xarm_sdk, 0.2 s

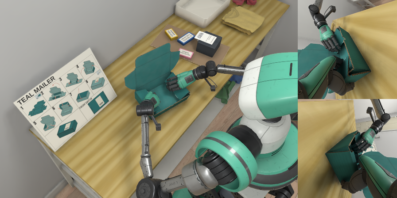R 537 -101 40, 69 5 -72, -1 100 5, 47, tips 15 23 124, 21 86 125, 4 85 125, -12 77 122, -28 79 109. L 534 98 38, 57 1 -82, -2 100 0, 36, tips 16 -20 124, 21 -72 124, 4 -70 124, -11 -83 121, -27 -90 109. Base. Camera -33 614 1149, 43 -40 -81, -67 -74 1
right.set_servo_cartesian([536.9, -101.1, 40.0, 175.8, 43.5, 177.8])
right.set_gripper_position(421)
right.move_thumb(15.4, 22.7, 123.9)
right.move_index(20.7, 85.7, 124.8)
right.move_middle(4.1, 84.8, 125.5)
right.move_ring(-12.4, 76.9, 121.5)
right.move_little(-28.0, 79.3, 109.1)
left.set_servo_cartesian([533.7, 98.2, 38.2, 179.9, 34.5, -179.2])
left.set_gripper_position(323)
left.move_thumb(16.2, -19.9, 124.1)
left.move_index(20.8, -72.5, 124.3)
left.move_middle(4.5, -70.3, 123.8)
left.move_ring(-11.1, -83.2, 121.3)
left.move_little(-27.2, -90.1, 108.7)
base.move(0.0, 0.0, 0.0)

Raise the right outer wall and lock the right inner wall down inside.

right.set_servo_cartesian([536.8, -100.9, 37.3, 176.0, 43.0, 178.0])
right.set_gripper_position(283)
right.move_thumb(17.3, 27.4, 122.9)
right.move_index(20.7, 82.7, 124.8)
right.move_middle(5.8, 82.1, 125.4)
right.move_ring(-12.4, 77.1, 121.5)
right.move_little(-27.9, 79.4, 109.1)
left.set_servo_cartesian([536.2, 103.2, 30.3, 181.1, 37.0, -177.5])
left.set_gripper_position(190)
left.move_thumb(18.7, -56.7, 111.6)
left.move_index(20.7, -61.6, 122.6)
left.move_middle(3.7, -65.3, 122.8)
left.move_ring(-12.1, -75.9, 120.4)
left.move_little(-26.8, -85.4, 110.0)
base.move(0.0, -0.1, 0.0)
